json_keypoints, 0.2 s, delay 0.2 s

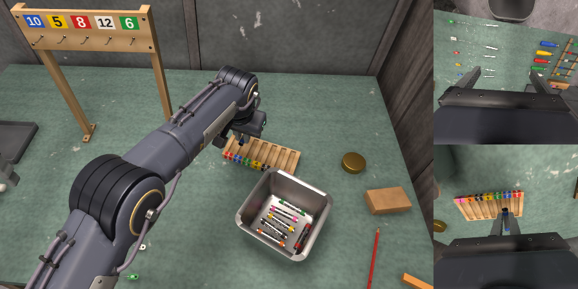R 669 -512 895, 24 -10 -97, 39 92 0, 13. L 445 -28 1046, 0 0 -100, 0 100 0, 110. Camera 162 -481 1507, 62 5 -79, 3 -100 -3
{"right": {"points": [639.7, -500.1, 1011.3, 662.2, -527.3, 895.4, 675.0, -497.0, 895.5]}, "left": {"points": [445.2, -28.2, 1165.6, 445.0, 37.0, 1045.7, 444.9, -93.0, 1045.5]}}

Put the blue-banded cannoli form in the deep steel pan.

{"right": {"points": [572.6, -522.6, 1062.7, 594.5, -549.8, 946.9, 607.7, -522.5, 947.0]}, "left": {"points": [444.9, -28.1, 1165.5, 444.8, 37.1, 1045.6, 444.8, -92.9, 1045.5]}}
